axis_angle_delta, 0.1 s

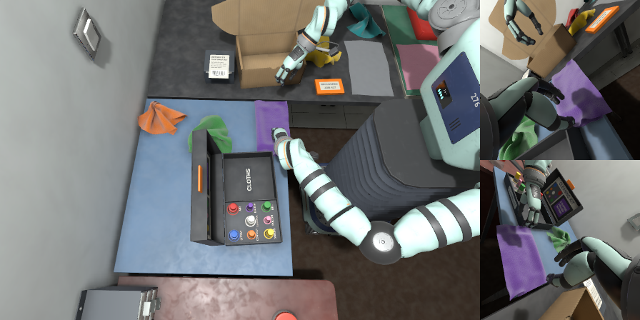R 469 -214 162, 7 5 -100, 82 57 8, 26, tips 13 20 104, 17 59 105, 3 58 105. L 497 -16 67, 1 -9 -100, -17 98 -9, 37, tips 12 -15 104, 18 -64 105, 3 -65 105. Base. Camera 647 379 870, -2 -39 -92, -100 1 2

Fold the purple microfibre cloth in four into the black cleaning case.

right position: 0.0 0.0 0.0; gripper: 2.6; thumb: 0.0 0.0 0.0; index: 0.0 0.0 0.0; middle: 0.0 0.0 0.0
left position: -0.1 0.2 -0.8; rotation: 1.00 0.01 -0.06 0.4; thumb: 0.0 0.0 0.0; index: 0.0 0.0 0.0; middle: 0.0 -0.1 0.0
base: 0.0 0.0 0.0
